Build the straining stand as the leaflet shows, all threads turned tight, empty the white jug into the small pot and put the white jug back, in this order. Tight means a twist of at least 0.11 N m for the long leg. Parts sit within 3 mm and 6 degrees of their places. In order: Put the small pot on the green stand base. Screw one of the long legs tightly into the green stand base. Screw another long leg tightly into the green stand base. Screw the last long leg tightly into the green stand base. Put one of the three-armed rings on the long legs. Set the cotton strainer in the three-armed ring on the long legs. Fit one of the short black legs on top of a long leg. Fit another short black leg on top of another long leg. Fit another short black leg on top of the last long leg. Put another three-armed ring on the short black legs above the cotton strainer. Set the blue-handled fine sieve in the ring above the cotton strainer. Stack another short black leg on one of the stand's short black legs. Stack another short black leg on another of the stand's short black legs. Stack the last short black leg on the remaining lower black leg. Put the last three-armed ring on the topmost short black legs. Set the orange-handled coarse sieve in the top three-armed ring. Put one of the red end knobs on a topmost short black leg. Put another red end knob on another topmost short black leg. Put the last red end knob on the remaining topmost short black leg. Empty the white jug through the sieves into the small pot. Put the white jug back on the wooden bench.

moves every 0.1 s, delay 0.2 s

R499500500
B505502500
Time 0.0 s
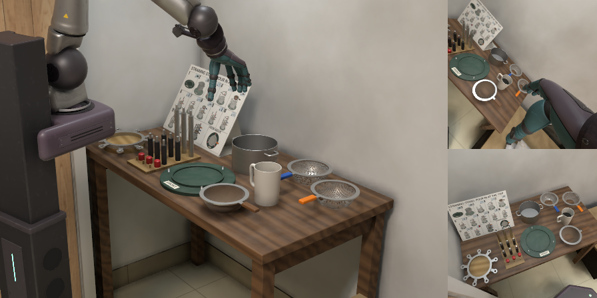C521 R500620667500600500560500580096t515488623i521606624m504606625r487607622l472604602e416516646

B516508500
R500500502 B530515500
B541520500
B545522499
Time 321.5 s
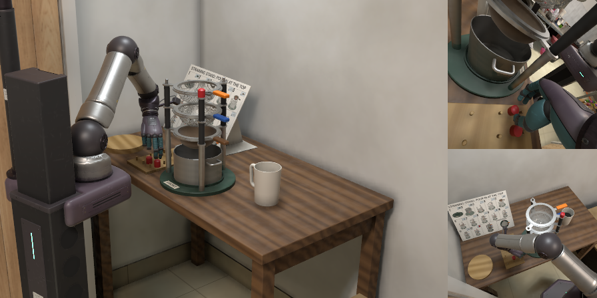C521 R441716796500600500519500402030t515525624i524569625m506569625r490541566l478539559e420612753

R500519498
R500519498
R499514499
R500507499
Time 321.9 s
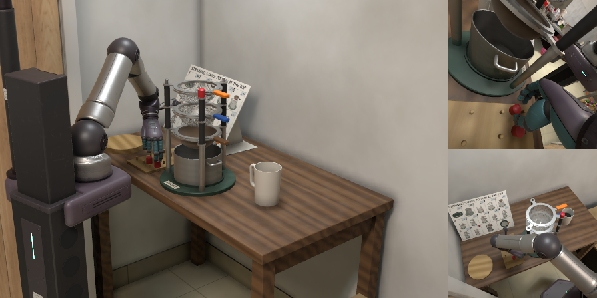C521 R441720795500600500520500402030t515525624i524569625m506569625r490541566l478539559e421614754

R500503499
hold
hold
hold
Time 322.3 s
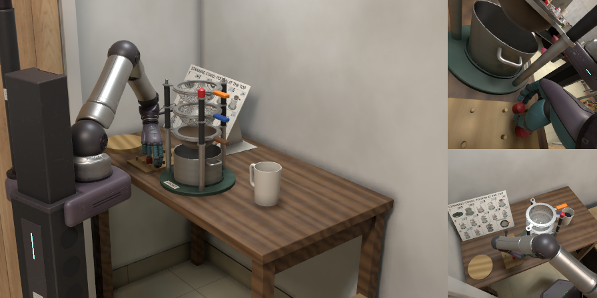C521 R441724795500600500520500402030t515525624i524569625m506569625r490541566l478539559e421616755

Rt500505500i500495500m500495500
hold
Rt500505500i500495500m500495500
Rt500502500i500499500m500499500
Rt501506498i500497499m500497499r500500499l501500499
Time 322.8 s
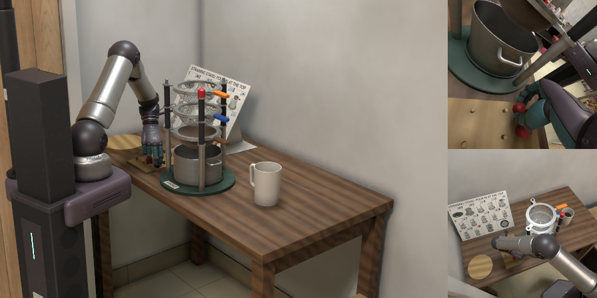C521 R441724795500600500520500402021t515529624i524565625m506565625r490541566l478539559e421616755

Rt501508498i499496499m500496499r500500497l501501497
Ri499495499m500497499
R500496498m500497499r500500497l501500497
R500491499500499500500r500500497l500500498
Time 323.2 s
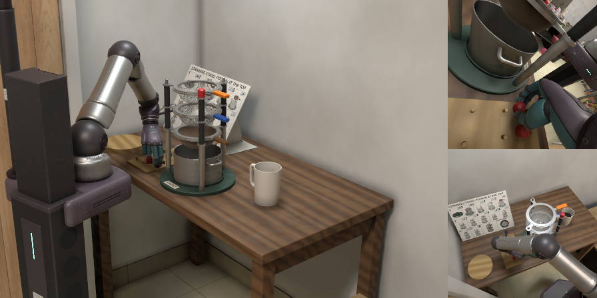C521 R441724795500600500520500402017t515531624i524564625m506563625r490541564l479540557e421616755

R500480502500495500500t500504499i500496499m500498499l500500498
R501469507499490499500r500500497l500501498
R503455516498481499500r500501498
R505445524498472499500m500499500l500501499e489484491
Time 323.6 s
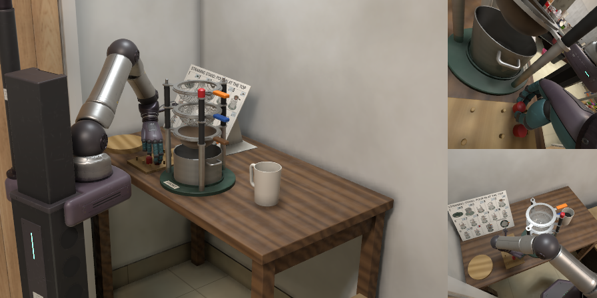C521 R441720796500600500523500403017t515531624i524563626m506562625r490541560l479540555e420615754

R509437529498465499500e490482489
R513433530498462498500t501506499r499501499e491480486
R518431527498460498500t501507499i499496499m500497499l500500499
R522431523498459498500t501507498r500501498
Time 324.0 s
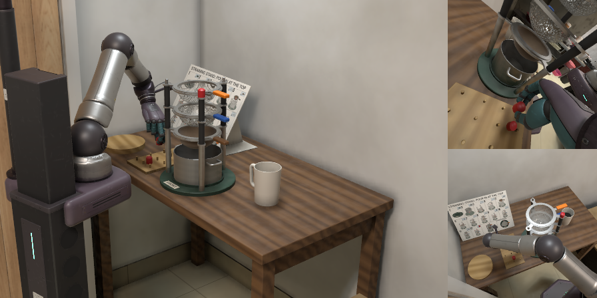C521 R443702804501600498553497415017t515531624i524563626m506563625r490541559l479541553e417609751

R528431517499459498500t501507498i499495499r500501498l500501498
R533432512499459498500t501508498i499494499m500496499
R539433504500459498500i499494498
R542435498500459499500
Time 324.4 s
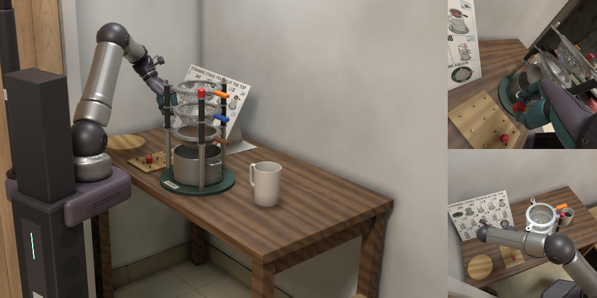C521 R451679812504600497586495449016t515531624i524563626m506562625r490543557l478542552e415600744

R546438490500459500500
R548441485500458500500t501507498i499496499m500498499
R552445478501458501500
R553449473501459501500t501508498
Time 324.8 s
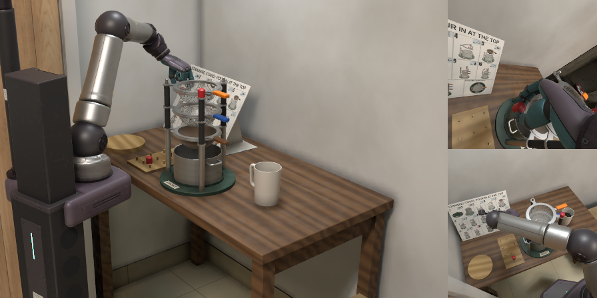C521 R466658812505600499600495495016t515531624i524563625m506562625r490543556l478542551e417588728

R555454467500460502500i500494498m500497498
R556460463500461502500e518490455
R554469461499467502500t501508498e521495463
R550478462500475502500t502509498i499495499
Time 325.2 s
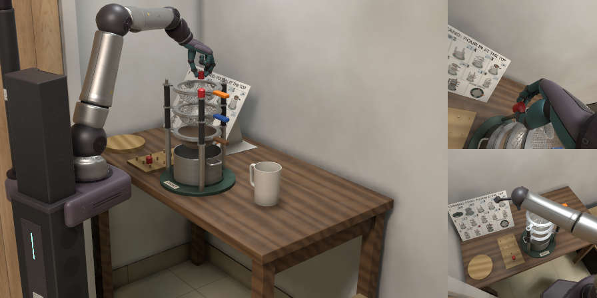C521 R483641803503600500591497542016t515531624i524563625m506562625r490543556l478542551e421581709

R538488469500484501500
R526496478500492501500
R514499487
Rt501507498m500497499
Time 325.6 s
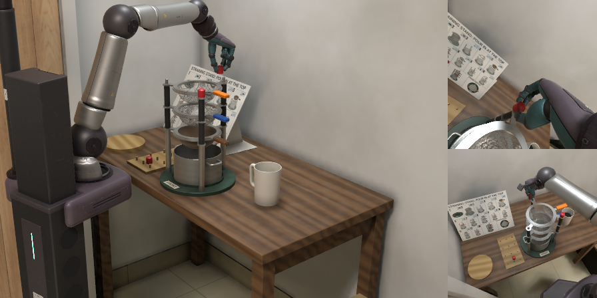C521 R499634791501600500576499565016t515531624i524563626m506562624r490543556l478542551e428579699

Rt501505499i499495499m500498500l501499501
Rr500500501
Ri499496499r500499502
Rl500500501
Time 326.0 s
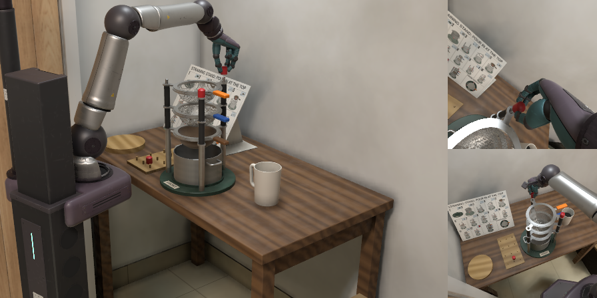C521 R501634789500600500575500566017t515531624i524563626m507562625r490543556l478541552e429580698

R500500498t501505499i499497499m500499500r500499502l500500502
R500501498501500501500l500499502
R500502498503500502500
R500503498504500502500r500500501
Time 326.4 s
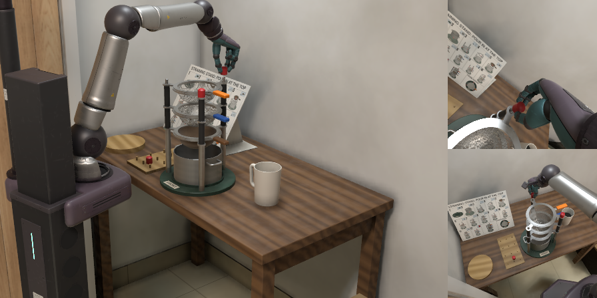C521 R502634789500600500575500566017t515530624i524563626m507562625r490541559l478541553e429580698

R500504498t501504499
R499504498r500500501l501500501
R499506499
R499508499r500500501
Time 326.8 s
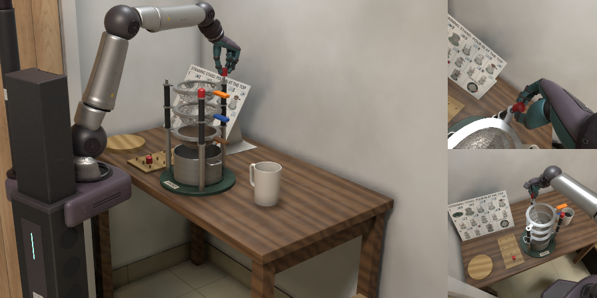C521 R502636789498600503575499566017t515530624i524563626m507562625r490541560l478540554e429579697

R500511499
R500512498t501505499
R500510498
R500507499
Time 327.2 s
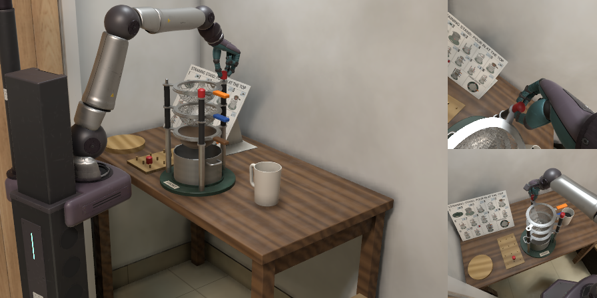C521 R501639789498600504575499566017t515530624i524563626m507562625r490541561l479540555e429579697

Rr500500499
R499502499
hold
hold
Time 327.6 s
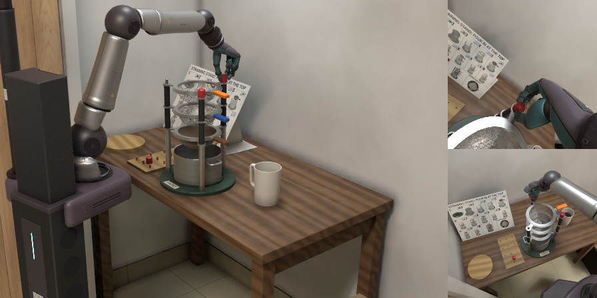C521 R502641789498600504575499566017t515531624i524563626m507562625r490541561l479540555e429580697

hold
Rt500502500i500498500
Rt500499500i500499500m500499500
Rt500498500i500502500m500502500
Rt500496500i500504500m500505500
Rt500494500i500507500m500508500r500500501l500500501
Rt500496500i500505500m500506500r500499503l500500502
Ri500502500m500502500r500498503l500499503
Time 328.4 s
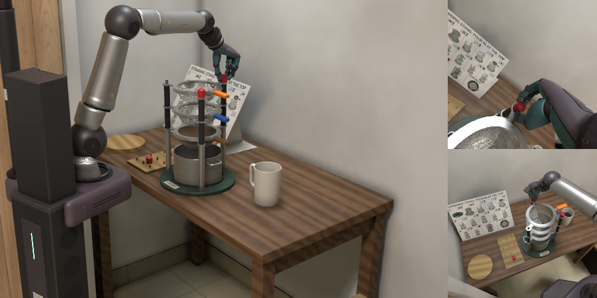C521 R501642789498600504575499566022t515528625i524565626m507564625r490541560l479540555e429580697

Rr500499503
Rl500500502
Rr500500502l500500502
hold
R500499499r500500501
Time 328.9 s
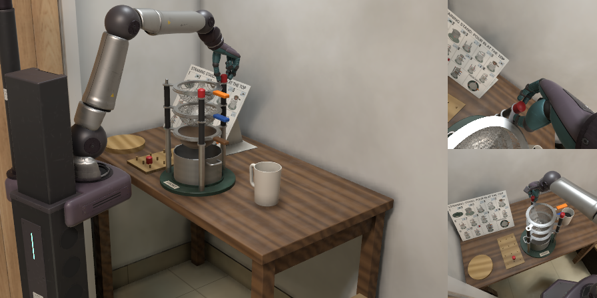C521 R501641789498600504575499566030t515524625i524570626m507569625r490540565l479539559e429580697

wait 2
R499495500
R498491502
R493488512
R485491522500499501500
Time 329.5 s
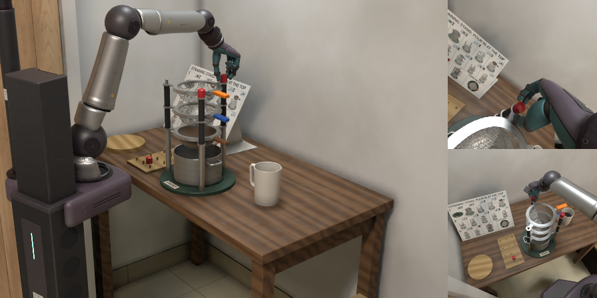C521 R501641789498600504575499566030t515524625i524570626m507569625r490540566l478539560e429580697

R473503534
R460516541500500501500
R447527539
R439534533499502500500
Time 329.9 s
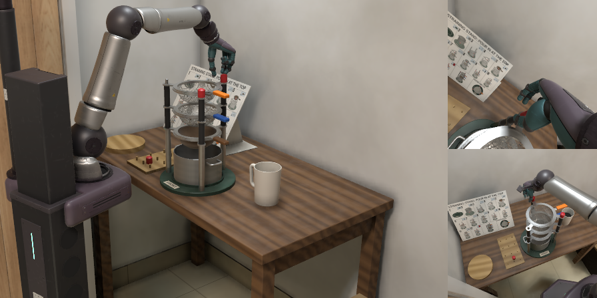C521 R496639797497600504575500567030t515524625i524570626m507569625r490540566l478539560e430580700

R434537522499508500500
R431540514499516500500
R430543505499527500500
R432546499499537500500e473504527
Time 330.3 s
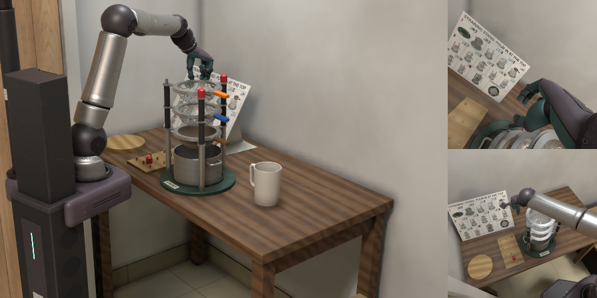C521 R476651808497600502578501562030t515524625i524570626m507569625r490540566l479539560e425581706

R436550494499544500500
R442555490499548499500
R449560488498549499500
R455566487498549499500
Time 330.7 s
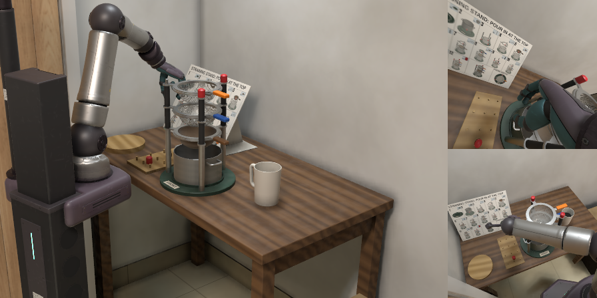C521 R453667809497600502597502525030t515524625i524570626m507569625r490540566l479539560e416581715

R463571488498548500500
R471574489498545500500
R480574491498537500500e496544553
R486570493498528500500e500543545
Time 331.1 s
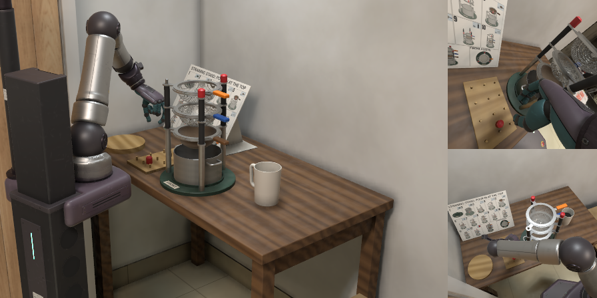C521 R438690805499600501595501469030t515524625i524570626m507569625r490540566l479539560e410590732

R492556495499517500500e501534533
R495539497e501524521
R498521498
hold
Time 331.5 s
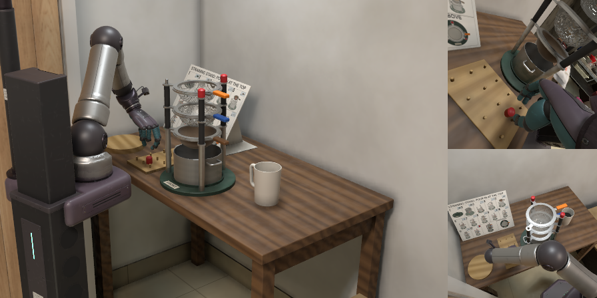C521 R433712803500600500581500442030t515524625i524570626m507569625r490540566l479539560e409604748

hold
R501500499500500500500
hold
hold
hold
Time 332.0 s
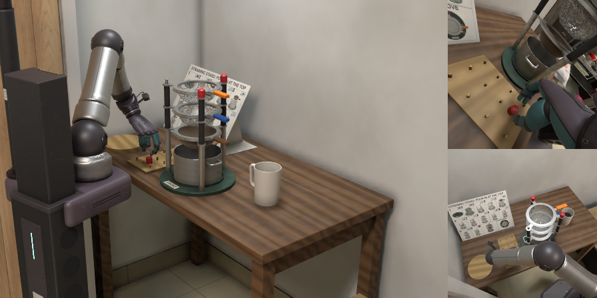C521 R433716803500600500581500441030t515524625i524570626m507569625r490540566l479539560e409607750

R500499498
hold
hold
R500499499
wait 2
R500503499
R500507498
R500514498501501499500
R500519498
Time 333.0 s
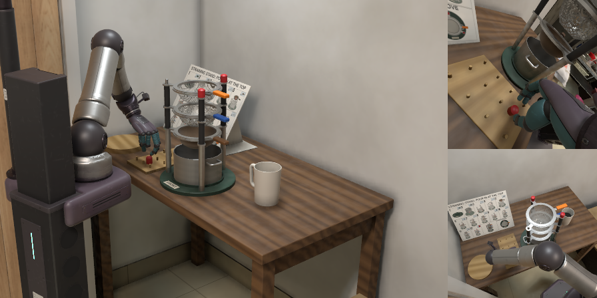C521 R433716803500600500581500441030t515524625i524570626m507569625r490540566l479539560e409607751

R500519499
R500514499500500500500
R500507499
hold
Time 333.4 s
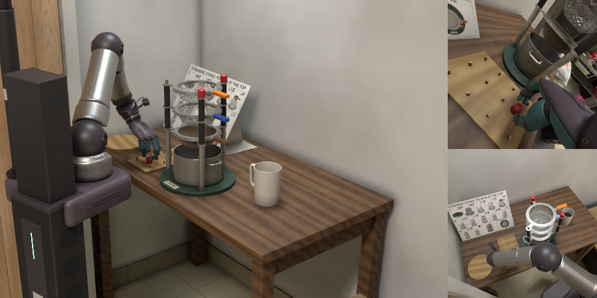C521 R433722803500600500580500440030t515524625i524570626m507569625r490540566l479539560e408610753

hold
hold
Rt500506500i500493500m500495500
hold
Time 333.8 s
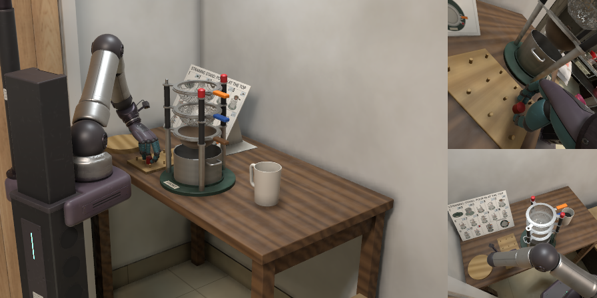C521 R433724803500600500580500440030t515524625i524570626m507569625r490540566l479539560e408611754

Rt500506500i500494499m500494500
Rt500503499i499496499m500498499
Rt501507498i499495499m500497499r500501498l500500498
Rt501509497i499495498m499497498r500500497l501500497
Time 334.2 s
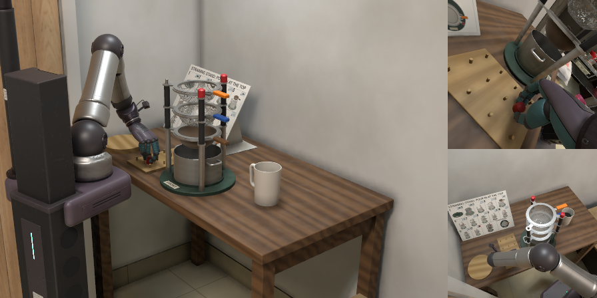C521 R433724803500600500580500440019t515529625i524563626m507564626r490540566l479539560e408611754

Ri499495499
R500497499m500497499r500500497l501501497
R500492499r500500497
R500482499i499494498r500500497l500500498
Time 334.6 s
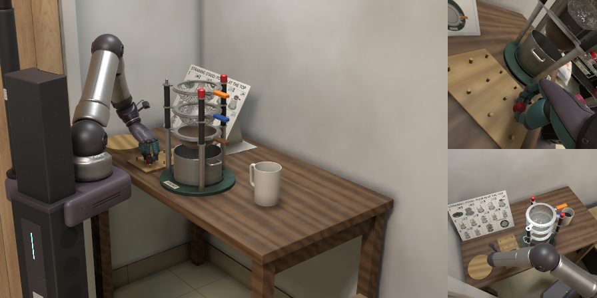C521 R433724803500600500580500440017t515531624i524563626m506563625r491540563l479539557e408611754

R500471499r500500497l500500498
R500456499499499499500
R500444499499497498500r499501497l500501498
R501434499498496497500e498472475
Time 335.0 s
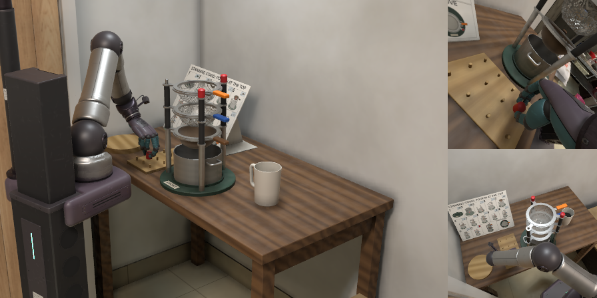C521 R433718803500600500580500440017t515531624i523562626m506563625r491540559l479540554e408608752

R501429499498495497500e499472473
R502426498498494498500r500501499l500501498
R503426498499494498500
R504426497499494499500
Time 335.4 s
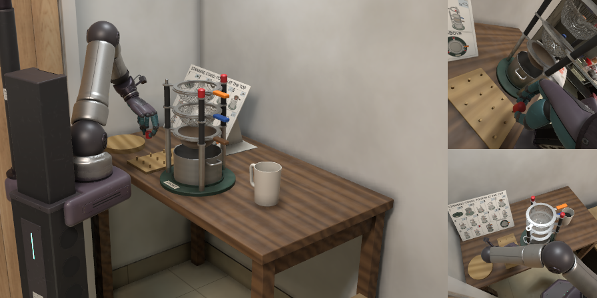C521 R433696803503600498583496444017t515531624i523562626m506563625r490541557l478541552e407599744

R505426496499494499500t500508499r500502499
R507426494499494499500
R510427492500494500500
R514429487501493501500
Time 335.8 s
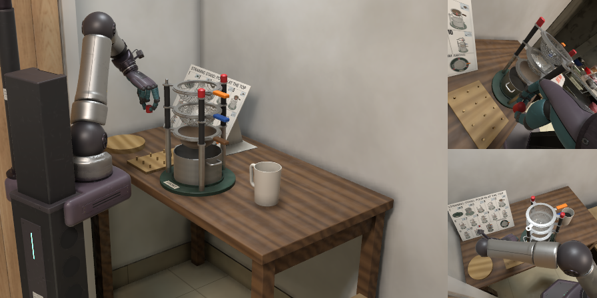C521 R434671803505600497587495451017t514530624i523562625m506563625r490543556l478542551e406590733

R519432482501493501500
R525439473501494502500t501506498i500496499r500500501l500500501
R530447466501494502500m500498499
R532461461501495503500t501505498r500499502l501499502
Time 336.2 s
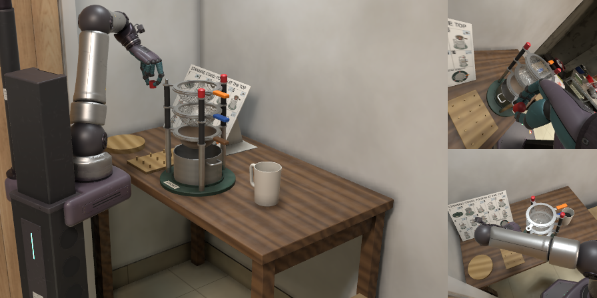C521 R439647799504600499590496458017t514531625i523562625m507563625r490543556l478542551e406584722

R531474461501496503500t501507498
R525488468t502508498m499497499l501500500
R517496476r499501499l500501499
R509500486i499495499
